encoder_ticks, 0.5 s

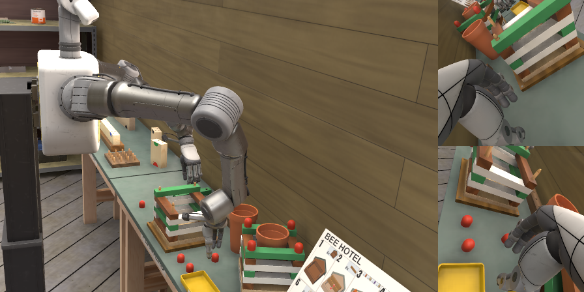R joints 82 67 -130 106 -149 -6 -138, 444 -295 113, 0 0 -100, 42 91 0, 41, tips 14 22 134, 25 79 135, 7 79 135, -11 80 132. L joints 52 66 -82 109 97 -32 -43, 529 240 120, -1 -1 -100, -15 99 -1, 40, tips 14 -22 134, 25 -79 135, 7 -79 135, -11 -80 131. Torso joints 894. Camera -37 -1546 926, 34 88 -33, 94 -34 7
2978,2815,565,3258,352,1979,475,41,14,22,134,25,79,135,7,79,135,-11,80,132,2638,2798,1116,3284,3146,1689,1558,40,14,-22,134,25,-79,135,7,-79,135,-11,-80,131,894

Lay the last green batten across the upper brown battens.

2978,2815,565,3258,352,1978,475,41,14,22,134,25,79,135,7,80,135,-11,80,132,2560,2734,1215,3031,3321,1604,1277,40,14,-23,134,24,-79,135,7,-79,135,-11,-80,131,894
